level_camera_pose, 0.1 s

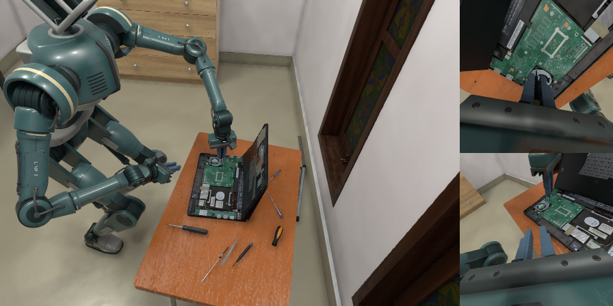R -168 938 841, 57 47 67, 76 0 -65, 14. L 13 991 962, 0 100 1, -96 0 -28, 9. Base. Camera 1069, 4 71 70, 100 -5 0
R458734460557547567576500435014 L503748490500600501404500472009 B500500500

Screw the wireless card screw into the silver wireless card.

L503749490500600501405500470000
